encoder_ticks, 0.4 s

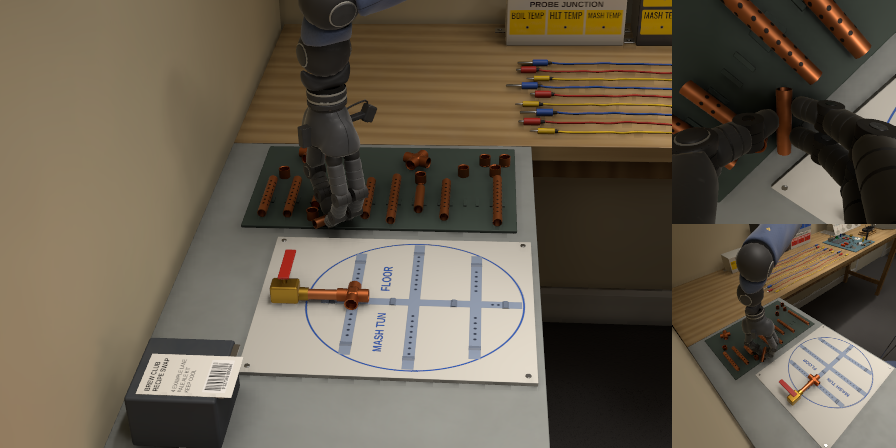R joints 107 18 -117 80 -72 19 -5, 889 -76 29, -1 0 -100, -92 40 1, 10, tips 0 -16 177, 15 16 178, -15 17 178. Torso joints 551. Base. Camera -17 1129 913, 51 -68 -52, -82 -58 -5
3266,2254,722,2962,1229,2268,1992,10,0,-16,177,15,16,178,-15,17,178,551,0,0,2048

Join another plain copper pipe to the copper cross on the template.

3269,2240,717,2961,1238,2276,2367,7,0,-14,176,15,14,178,-15,15,178,550,0,0,2048
